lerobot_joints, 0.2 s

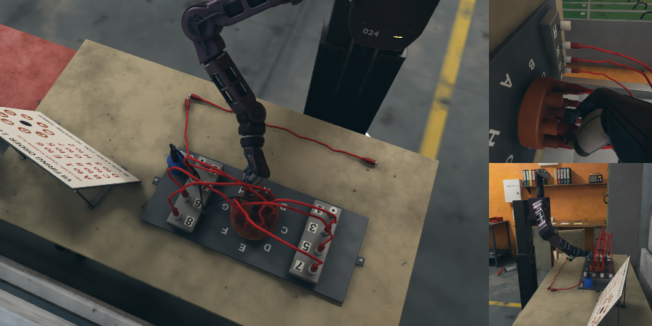R joints 26 65 -79 107 125 36 -116, 451 -248 100, 73 -32 -60, 52 83 19, 1, tips 5 31 102, 13 52 106, 6 37 53, -8 36 47, -18 35 42. Torso joints 792. Base. Camera 854 -161 1178, -40 -10 -91, -22 98 -1
{"j1.pos": 26.2, "j2.pos": 64.9, "j3.pos": -79.1, "j4.pos": 107.0, "j5.pos": 124.7, "j6.pos": 36.5, "j7.pos": -116.3, "grip.pos": 1, "thumb_x.pos": 5.0, "thumb_y.pos": 31.1, "thumb_z.pos": 101.7, "index_x.pos": 12.8, "index_y.pos": 52.4, "index_z.pos": 105.7, "middle_x.pos": 5.6, "middle_y.pos": 37.3, "middle_z.pos": 53.0, "ring_x.pos": -8.2, "ring_y.pos": 36.1, "ring_z.pos": 47.2, "little_x.pos": -18.3, "little_y.pos": 35.3, "little_z.pos": 42.5, "t1.pos": 791.8, "forward.pos": 0.0, "left.pos": 0.0, "turn_left.pos": 0.0}

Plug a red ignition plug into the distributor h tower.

{"j1.pos": 25.9, "j2.pos": 64.4, "j3.pos": -79.2, "j4.pos": 105.0, "j5.pos": 123.9, "j6.pos": 35.5, "j7.pos": -115.0, "grip.pos": 0, "thumb_x.pos": 17.3, "thumb_y.pos": 59.7, "thumb_z.pos": 86.7, "index_x.pos": 20.7, "index_y.pos": 17.2, "index_z.pos": 85.2, "middle_x.pos": 5.5, "middle_y.pos": 37.4, "middle_z.pos": 53.0, "ring_x.pos": -8.3, "ring_y.pos": 35.4, "ring_z.pos": 47.1, "little_x.pos": -18.1, "little_y.pos": 35.4, "little_z.pos": 42.4, "t1.pos": 791.0, "forward.pos": 0.0, "left.pos": -0.1, "turn_left.pos": 0.0}
